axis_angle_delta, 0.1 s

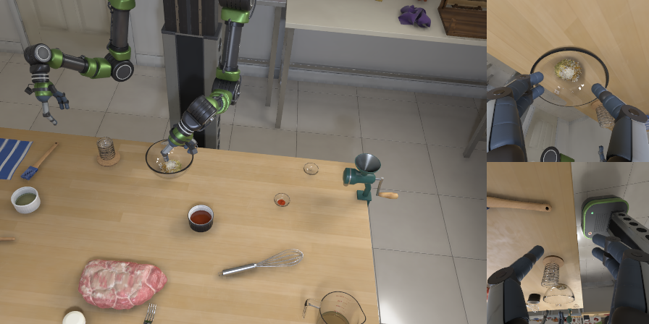R 411 -412 132, 0 26 -97, -100 0 0, 74, tips 0 -46 145, 12 44 146, -12 45 147. L 532 87 137, -18 -19 -96, 72 -70 1, 73, tips 0 46 146, 12 -44 146, -12 -44 147. Base. Camera 1695 442 1412, -67 -7 -74, -15 99 5

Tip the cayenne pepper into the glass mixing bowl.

right position: 0.0 0.0 0.0; gripper: 7.4; thumb: 0.0 0.0 0.0; index: 0.0 0.0 0.0; middle: 0.0 0.1 0.0
left position: 1.1 8.2 0.0; rotation: 0.08 -0.02 1.00 8.6; gripper: 7.4; thumb: 0.0 0.1 0.0; index: 0.0 -0.1 0.0; middle: 0.0 -0.1 0.0
base: 0.0 0.0 0.0
